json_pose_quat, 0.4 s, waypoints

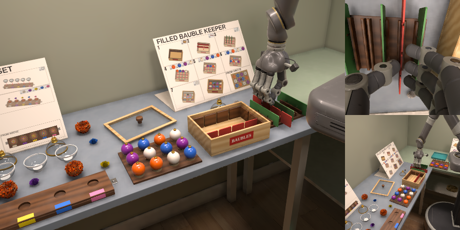R 464 -122 885, 2 7 -100, 20 98 7, 6, tips 0 -16 176, 30 14 178, 0 14 178, -30 14 178. Base. Camera -213 811 1455, 70 -51 -49, -62 -78 -7
{"arm": {"position": [0.464, -0.122, 0.885], "rotation": [0.004, 0.100, 0.994, 0.034], "gripper": 0.006, "thumb": [0.000, -0.016, 0.176], "index": [0.030, 0.014, 0.178], "middle": [0.000, 0.014, 0.178], "ring": [-0.030, 0.014, 0.178]}, "base": [0.000, 0.000, 0.000]}

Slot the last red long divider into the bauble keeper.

{"arm": {"position": [0.465, -0.122, 0.860], "rotation": [0.004, 0.099, 0.994, 0.034], "gripper": 0.007}}
